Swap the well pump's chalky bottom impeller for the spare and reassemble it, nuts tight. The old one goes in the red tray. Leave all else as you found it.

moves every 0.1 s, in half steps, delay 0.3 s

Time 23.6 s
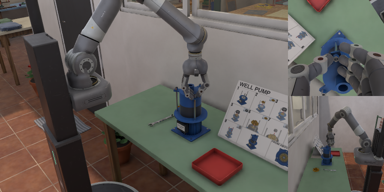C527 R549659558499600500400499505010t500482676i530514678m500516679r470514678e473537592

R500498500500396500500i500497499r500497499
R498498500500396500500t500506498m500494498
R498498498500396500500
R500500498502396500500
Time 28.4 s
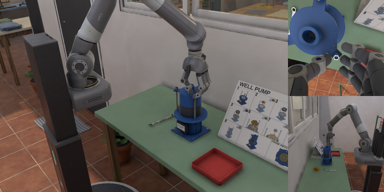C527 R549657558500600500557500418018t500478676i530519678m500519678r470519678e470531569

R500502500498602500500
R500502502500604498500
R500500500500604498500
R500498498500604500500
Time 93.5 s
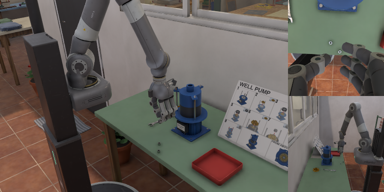C527 R511674551500600500549500413022t500477676i530521678m500522678r470521678e458524567

R542430571500558502500
R545434574500558500500
R548444580500558500500
R548458580500556500500
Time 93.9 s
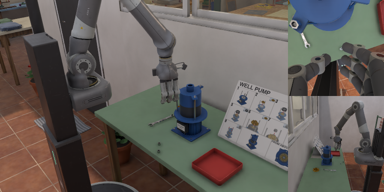C527 R519659564500600500513500401022t500477676i530521678m500522678r470521678e449521573

R535496564500546502500
R522532539500534502500
R510542517500520500500
R505536503
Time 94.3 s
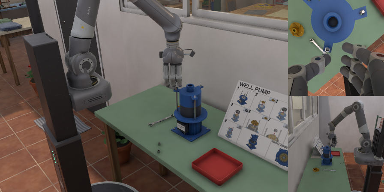C527 R528651580500600499473499404022t500477676i530521678m500521678r470521678e450522580

R500520498
R500506498
hold
hold
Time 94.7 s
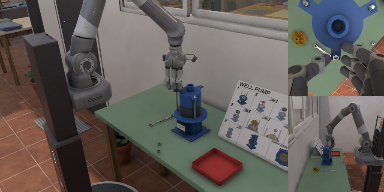C527 R529659582499600499464499407022t500477676i530521678m500521678r470521678e455525584

Rt500505500i500495500m500495500r500495500
R500500500500498500500
R500500500500496500500m500494500r500495500
R500500500500494500500t500505500i500495500m500494500r500495500
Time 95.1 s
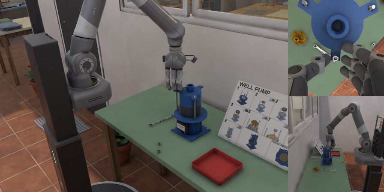C527 R529659582500600499464499407020t500477676i530521678m500521678r470521678e455525583

R500500500500488500500t500505500i500496500r500496500
R500500500500478500500t500502499i500499499m500499499r500499499
R500500500500446500500t500504498i500499499m500497498r500499499
R500500500500414500500t500506497i500498499m500496498r500498499
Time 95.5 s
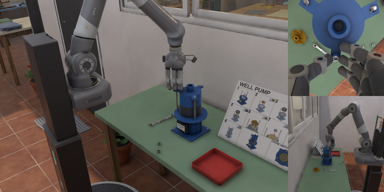C527 R529659582500600499472499404009t500483676i530514678m500515679r470514678e455525583

R500500498500402500500
R500500498500400500500m500495498
R500500500500400502500t500502499i500501500m500497499r500500501
R502500500500398502500i500502501m500496499
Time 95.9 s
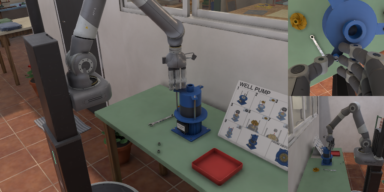C527 R529659582500600499525499403008t500484675i530513677m500515678r470513677e455524580

R502502500502398502500m500497499
R500500500502398500500t500502500r500500499
R500502500500400500500
R500502500500400500500
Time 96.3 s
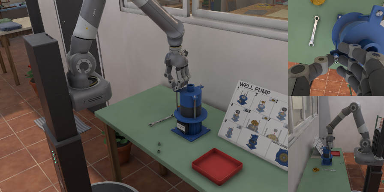C527 R529659582500600500586500449007t500484675i530513677m500514678r470513678e456524576

R500502500500400502500i500499500
R500502500500398502500
R500502502500398500500m500496499
R500502502500398500500m500494498r500505502
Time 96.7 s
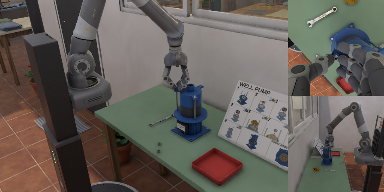C527 R529659582500600500595501532007t500485675i530513678m500515678r470510676e456524573

R498502500500400502500m500495499r500501501
R498502500500400502500
R498502500500400502500
R498502500500398500500
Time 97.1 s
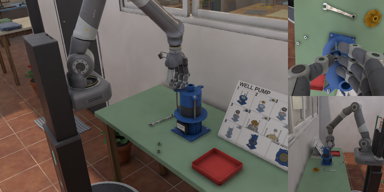C527 R530658582500600499545501589006t500485675i530512678m500515678r470513677e457524569

R498502500500398500500
R498502498500400502500
R498502498500400502500
R498502498500406502500
